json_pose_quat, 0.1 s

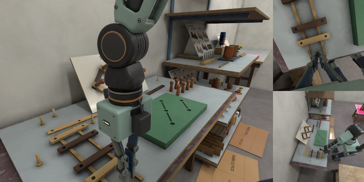R 397 160 770, 1 0 -100, -21 -98 0, 7. Base. Camera 242 387 1073, 46 -81 -36, -87 -50 0
{"arm": {"position": [0.397, 0.160, 0.770], "rotation": [0.001, 0.994, -0.107, 0.003], "gripper": 0.007}, "base": [0.000, 0.000, 0.000]}

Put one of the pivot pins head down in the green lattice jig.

{"arm": {"position": [0.397, 0.160, 0.773], "gripper": 0.000}}
